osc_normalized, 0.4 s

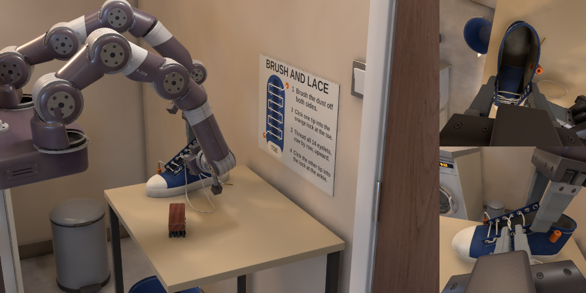R 484 -50 112, 13 95 -28, 94 -2 34, 11. L 530 -6 131, 0 0 -100, -3 -100 0, 57. Base. Camera -353 -1557 782, 50 80 -35, 85 -53 -1

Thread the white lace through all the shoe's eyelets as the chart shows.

[0.029, -0.008, -0.074, 0.006, 0.005, 0.004, 0.77, 0.000, 0.000, 0.000, 0.000, 0.000, 0.000, 0.00, 0.000, 0.000, 0.000]
